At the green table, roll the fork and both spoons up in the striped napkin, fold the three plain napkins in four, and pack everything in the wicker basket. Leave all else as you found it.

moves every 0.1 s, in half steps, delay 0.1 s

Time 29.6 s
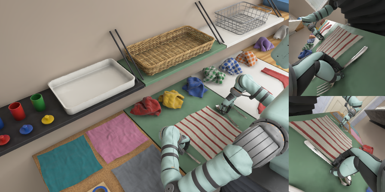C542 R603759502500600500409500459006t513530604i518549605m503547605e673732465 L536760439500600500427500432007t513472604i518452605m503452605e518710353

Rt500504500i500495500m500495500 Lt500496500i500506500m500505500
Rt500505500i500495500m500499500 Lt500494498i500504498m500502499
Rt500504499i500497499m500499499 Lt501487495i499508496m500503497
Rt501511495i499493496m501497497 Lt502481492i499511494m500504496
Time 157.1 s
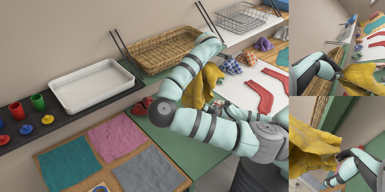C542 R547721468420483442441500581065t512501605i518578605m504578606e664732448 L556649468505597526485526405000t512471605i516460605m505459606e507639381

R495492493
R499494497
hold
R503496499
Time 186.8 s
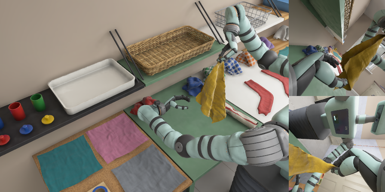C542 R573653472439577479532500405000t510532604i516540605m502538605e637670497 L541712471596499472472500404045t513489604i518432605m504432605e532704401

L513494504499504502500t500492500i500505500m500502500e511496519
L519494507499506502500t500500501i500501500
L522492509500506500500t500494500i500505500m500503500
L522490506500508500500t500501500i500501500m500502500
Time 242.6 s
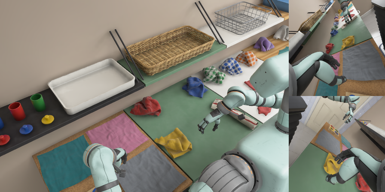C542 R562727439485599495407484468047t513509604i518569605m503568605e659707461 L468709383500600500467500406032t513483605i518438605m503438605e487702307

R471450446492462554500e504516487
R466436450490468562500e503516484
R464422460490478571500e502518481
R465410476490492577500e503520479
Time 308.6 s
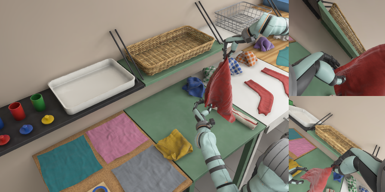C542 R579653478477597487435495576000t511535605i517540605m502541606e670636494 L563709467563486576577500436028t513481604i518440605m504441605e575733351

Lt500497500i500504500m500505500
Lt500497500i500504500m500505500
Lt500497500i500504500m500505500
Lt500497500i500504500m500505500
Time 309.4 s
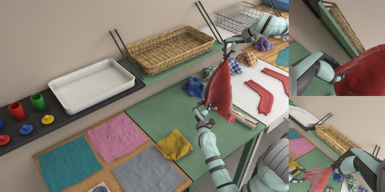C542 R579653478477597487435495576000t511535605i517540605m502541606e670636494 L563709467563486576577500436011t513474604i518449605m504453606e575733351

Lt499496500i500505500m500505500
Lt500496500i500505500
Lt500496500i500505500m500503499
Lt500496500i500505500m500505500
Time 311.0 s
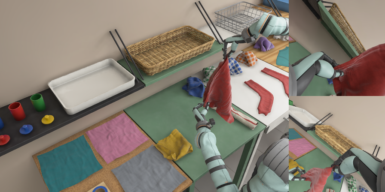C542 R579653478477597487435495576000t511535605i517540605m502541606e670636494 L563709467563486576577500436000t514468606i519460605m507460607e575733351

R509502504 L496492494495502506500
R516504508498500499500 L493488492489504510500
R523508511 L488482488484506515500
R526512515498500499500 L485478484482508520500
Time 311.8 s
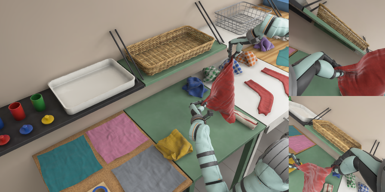C542 R589659484479597485435498576000t511535605i517540605m502541606e680641497 L558703462569522569570502429000t514468606i519460605m507460607e559728350

R527518513499500497500 L490472489476508522500
R525520512496500498500 L494470490477508524500
R523520511 L495468491477510524500
R522520509498500499500 L497468492479510525500e442450523
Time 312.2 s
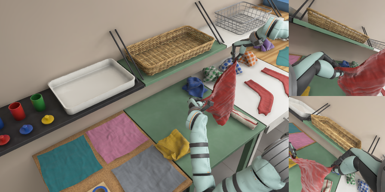C542 R594664487480597483435500576000t511535605i517540605m502541606e687644498 L556698460567546558565500424000t514468606i519460605m507460607e544718353

R523522507498502499500 L497468492481508526500
R524522505499502502500 L499466493481506526500
R523524507499502502500 L502464492481506526500
R522526504497502501500 L503462493481508526500
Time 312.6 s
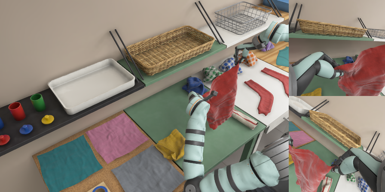C542 R598669489479596483436500577000t511535605i517540605m502541606e691646498 L555693458560564548562501421000t514468606i519460605m507460607e536709357

R522526504497502501500e524526501 L503462493481508526500
R519526502499502502500 L504462491480508528500
R519526502499502502500 L506462492480508528500
R517524502 L507462495482506523500
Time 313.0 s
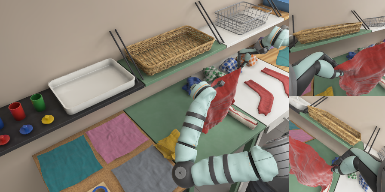C542 R603676490477596481437500578000t511535605i517540605m502541606e698652498 L555685456545583532556501417000t514468606i519460605m507460607e524689365

R514522498499500502500 L507466495484506519500
R510514498 L504476495489504514500
R507506499499502502500 L504484495494502508500e498482517
R504502497 L502492496
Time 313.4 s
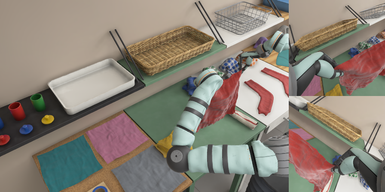C542 R605680490476595481437500578000t511535605i517540605m502541606e701654498 L556680455536590524554500416000t514468606i519460605m507460606e521680369

hold
hold
hold
hold
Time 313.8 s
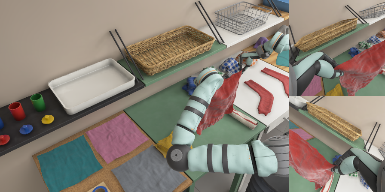C542 R605680490476595481438500578000t511535605i517540605m502541606e702655497 L556680455536590523554500416000t514468606i519460605m507460606e521680370

L501496498499500502500
hold
hold
hold
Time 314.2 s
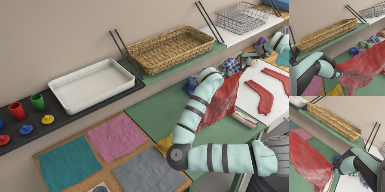C542 R605680490476595481438500578000t511535605i517540605m502541606e702655497 L556680455535591522554500416000t514468606i519460605m507460606e521679370

hold
hold
hold
hold
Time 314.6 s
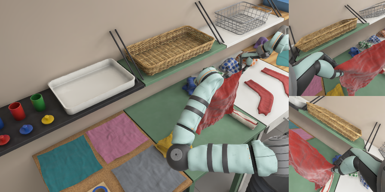C542 R605680490476595481438500578000t511535605i517540605m502541606e702655497 L555680455535591522554500416000t514468606i519460605m507460606e521679370

hold
hold
hold
hold
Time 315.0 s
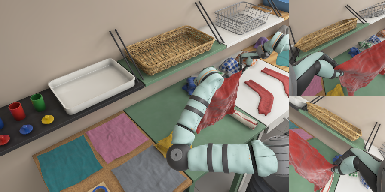C542 R605680490476595481438500578000t511535605i517540605m502541606e702655497 L555680455535591522554500416000t514468606i519460605m507460606e521679370

hold
hold
hold
hold
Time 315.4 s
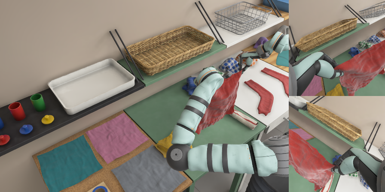C542 R605680490476595481438500578000t511535605i517540605m502541606e702655497 L555680455535591522554500416000t514468606i519460605m507460606e521679370

hold
hold
R496498505 L498498504
R490498511499500502500 L493498510
R484502519500500504500 L484502519501500503500
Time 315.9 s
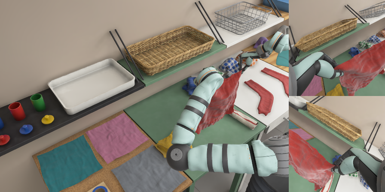C542 R604680491476595481438500578000t511535605i517540605m502541606e701655498 L555680456535591522554500416000t514468606i519460605m507460606e521680370

R475506528501500507500 L475504528502500505500
R474512532500500509500 L474510532503500508500
R474516532500500509500 L474516532503500508500
R477524529501500507500 L477524529504500506500
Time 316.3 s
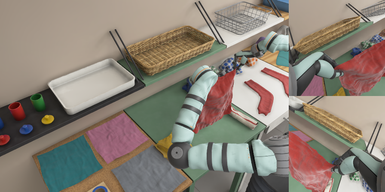C542 R599682497472594481438497578000t511535605i517540605m502541606e699659498 L550682461532592523554502416000t514468606i519460605m507460606e522681373

R482530523503500508500 L482530523505500507500
R489536513504500506500 L489536514
R496542505505500504500 L496542505505498504500e516542494
R508542488 L508542488e515544483
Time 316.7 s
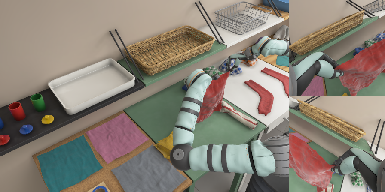C542 R595689502467593482438493578000t511535605i517540605m502541606e697666498 L546689467529592525553507416000t514468606i519460605m507460606e525687374

R519540474 L519540474502500501500
R521536470 L522538468500500500500
R521536470498500499500 L521536470496500498500
R521538470497500496500 L520536472
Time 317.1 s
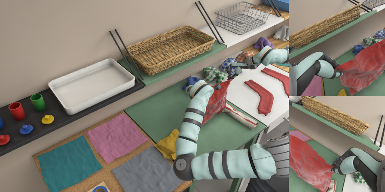C542 R598700498466592483438492578000t511535605i517540605m502541606e702673496 L549700462527592527554508416000t514468606i519460605m507460606e528696367

R520538472497500496500 L521538470496500498500
R521534470496500498500 L521536470496500498500
R522532468495500497500 L522532468495500496500
R523530467495500496500 L523530467495500496500
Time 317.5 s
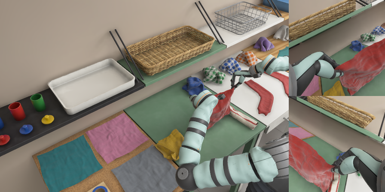C542 R603709491468592480438495578000t511535605i517540605m502541606e706677494 L553709456529593524554505416000t514468606i519460605m507460606e529701361

R525530466495500496500 L524530465495502497500
R525528466495500496500 L525528466493500497500
R524528465494500495500 L525528466493500497500
R524528465494500495500 L524528465493500497500
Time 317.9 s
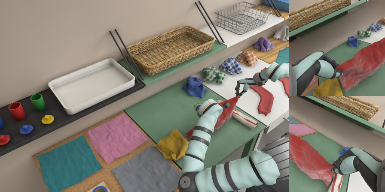C542 R607715485470593478438499578000t511535605i517540605m502541606e708679493 L558715450531593521554501416000t514468606i519460605m507460606e531703357

R525528466495500496500 L524526465494500495500
R526528464494500495500 L525528466494500495500e515520474
R524528465494500495500 L525530466493500497500
R523528467494500495500 L525528466493500497500
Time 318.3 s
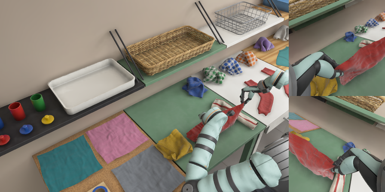C542 R613722477473593473438505578000t511535605i517540605m502541606e712682491 L563722442534593516554495416000t514468606i519460605m507460606e533707351

R525530466492500494500 L523528467491502496500
R523530467492500494500 L523530467492502494500
R522530468492500494500 L523530467494500495500
R522526468494500495500 L521526470493500497500
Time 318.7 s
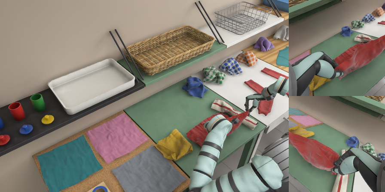C542 R619730469478592467438513578000t511535605i517540605m502541606e715687488 L569730434538592510553488416000t514468606i519460605m507460606e537710343

R519522474495500496500 L518522476493500497500
R513516482495500496500 L513516482495500497500
R508508488 L508508488
hold
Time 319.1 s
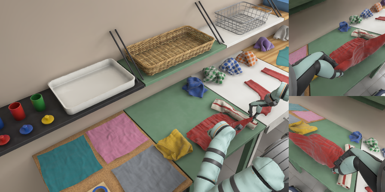C542 R622734464480591464439517577000t511535605i517540605m502541606e716689486 L573734429540592507553483417000t514467605i519460605m507460607e538711341

L502500496
R501498498 L501498498
hold
hold
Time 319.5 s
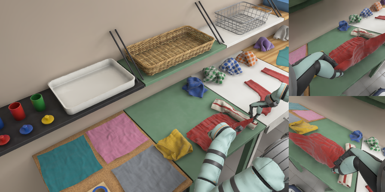C542 R622735464481591464439518577000t511535605i517540605m502541606e716689486 L573735428540591506553483417000t514467605i519460605m507460607e538711340

hold
hold
R498498504498500499500 L498498504498500499500
R493498510497500496500 L493498510496500498500
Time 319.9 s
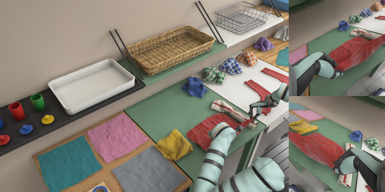C542 R622735464481591464439518577000t511535605i517540605m502541606e716689486 L573735428540591506553483417000t514467605i519460605m507460607e538711340

R486498520496500494500 L486498520493500497500
R479500530493498492500 L478500527489500495500
R475504537490498489500 L473504533487500496500
R474504541491500487500 L470506539487500496500
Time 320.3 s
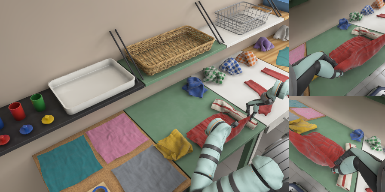C542 R619736469486590459439525576000t511535605i517540605m502541606e711687489 L569736434543590500552475418000t514467605i519460605m507460607e535709348

R471504542490500489500 L469506541486502493500
R471506542490500489500 L470506539486502493500
R472510540488500488500 L472508540485500495500
R472514540488498488500 L472512540485500495500e503494555
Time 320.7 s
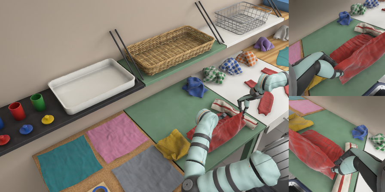C542 R613738479495587452442537573000t511535605i517540605m502541606e702685492 L562738443547587489550463421000t514467605i519460605m507460607e533705360

R472516540488498488500 L472516540486502493500
R473518538491500487500 L473520538484502492500
R472520535491500487500 L475520539483500494500
R472522535490498489500 L475520539485500495500
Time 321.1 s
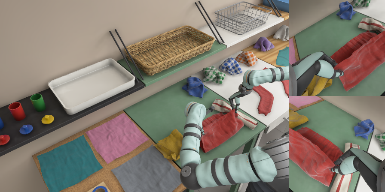C542 R606742487504583444446549568000t511535605i517540605m502541606e690686493 L556742451552582477546450427000t514467605i519460605m507460607e534703372

R475524534490498489500 L475524534487502496500
R476524535492498489500 L477524533488502497500
R475526533494498490500 L477526533488502497500
R476528531494498488500 L478528532488502497500
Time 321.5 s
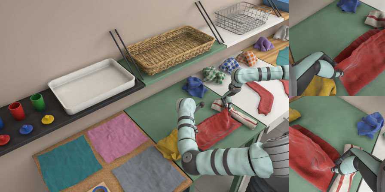C542 R601747494511577438449558563000t511535605i517540605m502541606e681687492 L551747458555577469543442431000t514467605i519460605m507460607e536702381

R480526528494498490500 L480528528490502497500
R485524522495498491500 L484524523492502498500
R489516513498498495500 L490516515494502499500
R495508506499500497500 L495508506496500500500
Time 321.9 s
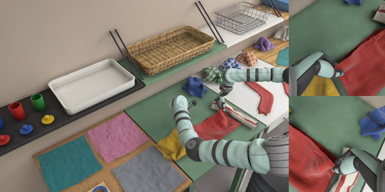C542 R596754501519572433453566558000t511535604i517540605m502541606e666689488 L546754465557572460540434436000t514467605i519459605m507460607e543698395

R499502502
L501496498501500503500
hold
hold
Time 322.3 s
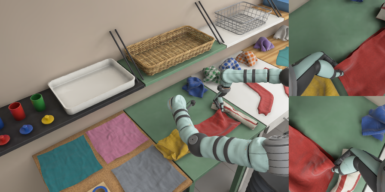C542 R596755502520572433454567558000t511535604i517540605m502541606e664689488 L546755466557572459540433437000t514467605i519459605m507460607e544698396

R505498504 L505498504
R506500510 L509500509
hold
L504498500
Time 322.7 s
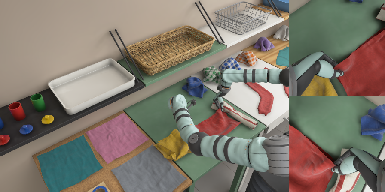C542 R596756503520572433454567558000t511535604i517540605m502541606e664689488 L546756467556572459540433437000t514467605i519459605m507460607e545697398

hold
hold
R503496499
hold
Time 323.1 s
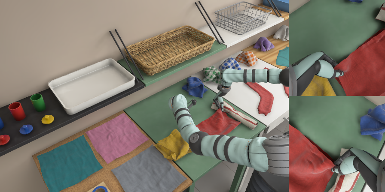C542 R596756503520572433454567558000t511535604i517540605m502541606e664689488 L547756468556572460540433437000t514467605i519459605m507460607e545697398

Rt504517493i499489495m502495496 Lt500481492i498510495m497507495
Rt503505497i500501499m501503498 Lt499492496i499500499m497499498
Rt502492500i501511501m501512500 Lt499505499i499489501m499488499
Rt502487500i500514500m500514499 Lt499511500i497484501m500486501
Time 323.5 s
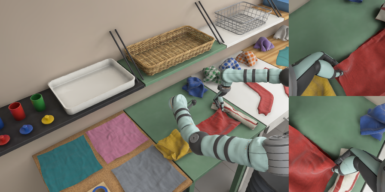C542 R597756504520572433454567558000t511535604i518544605m503545605e664689488 L547756468556572460540433437000t513466604i520457605m503458605e545697398

Rt502486501i500514500m500512500 Lt500513500i497485500m501484500
Rt501492500i500508500m500506500 Lt500508500i498492499m500492500
Rt500497500i500503500 Lt500503500i499498500m500497500
hold
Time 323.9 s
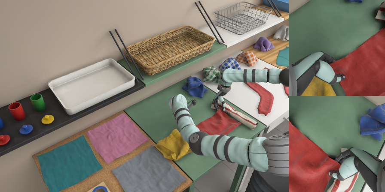C542 R597756504520572433454567558021t513522604i518556605m503556605e664689488 L547756468556572460540433437021t513477604i517444605m504444605e545697398

hold
Rt500501500m500499500
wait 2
R497490501502498501500t500495500i500504500m500505500 L496490503t500503500i501497500m500496500
R490482506504496500500i500505500 L491482509501502503500t500505500i501495500m500495500
R483470516506494501500 L483470516504506506500
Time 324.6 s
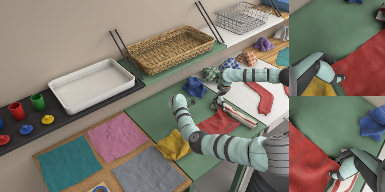C542 R596755504520573434453566558024t513521604i518558605m503558605e664689488 L546755469556572459540433437023t513478604i518443606m503443605e545697398

R478462523509492504500 L478462523507510508500
R483460512513486506500 L486464515509514509500
R492466498514480509500 L498470504511520510500
R497470488514476509500 L504472497513522511500
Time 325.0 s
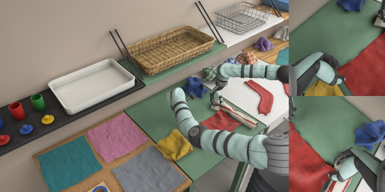C542 R592747508524579443444559558030t513518604i518561605m503560605e662684489 L542748473546579459537441428030t513482604i518439606m503440605e544693401

R497472479513472511500 L505476494513524511500
R495474473513472511500 L506480492512526508500
R493476468513472511500 L507480490512526508500
R491478463511472510500 L508480488512524508500
